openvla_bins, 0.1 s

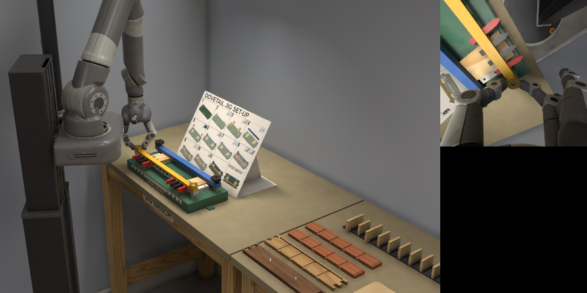R -319 -7 2371, -1 91 41, -100 -1 1, 20, tips 0 -24 175, 30 99 175, 0 20 177, -30 99 175. Base. Camera 1053, 0 -91 -40

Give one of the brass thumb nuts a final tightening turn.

128 128 128 128 129 129 6 128 128 128 128 128 128 128 128 128 128 127 128 128 128 128
